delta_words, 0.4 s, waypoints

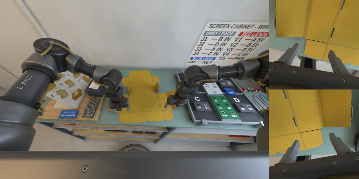R 263 575 297, -5 100 0, 100 5 8, 79. L -91 575 272, 5 100 1, 100 -5 7, 80. Base. Head 0 52. Camera 649, 0 79 62, 100 0 0

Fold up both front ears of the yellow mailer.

R left 10 down 42 near 22 tipaway 0 L right 12 down 42 near 20 tipaway 0 B500500500
